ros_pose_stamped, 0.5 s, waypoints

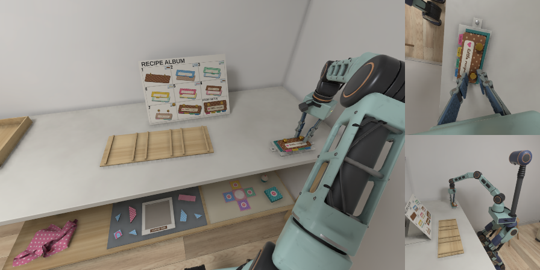R 534 -362 48, 0 0 -100, 84 54 1, 27. Base. Camera 3 127 579, 73 -7 -68, -10 -99 0
pose: {position: {x: 0.5343, y: -0.3617, z: 0.0480}, orientation: {x: 0.478, y: 0.879, z: 0.003, w: 0.001}}
gripper: {position: 0.0270}
base: {forward: 0.0000, left: 0.0000, turn_left: 0.000}

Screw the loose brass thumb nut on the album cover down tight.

pose: {position: {x: 0.5340, y: -0.3617, z: 0.0477}, orientation: {x: 0.478, y: 0.878, z: 0.003, w: 0.001}}
gripper: {position: 0.0120}
